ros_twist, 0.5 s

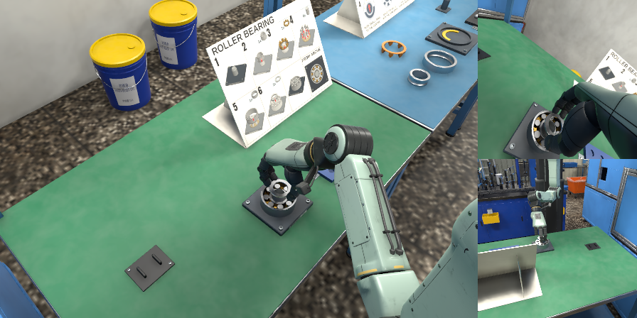R 464 -147 81, 0 0 -100, 100 4 0, 46, tips 20 22 149, 31 87 149, 8 88 150, -14 51 67. Camera 108 288 818, 50 -43 -76, -64 -77 1

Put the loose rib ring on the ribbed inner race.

twist: {linear: {x: 0.003, y: -0.001, z: -0.035}, angular: {x: 0.00, y: 0.00, z: 0.00}}
gripper: {position: 0.031}
thumb: {thumb_x: 0.000, thumb_y: 0.000, thumb_z: 0.000}
index: {index_x: 0.000, index_y: 0.000, index_z: 0.000}
middle: {middle_x: 0.000, middle_y: 0.000, middle_z: 0.000}
ring: {ring_x: 0.000, ring_y: 0.000, ring_z: 0.000}
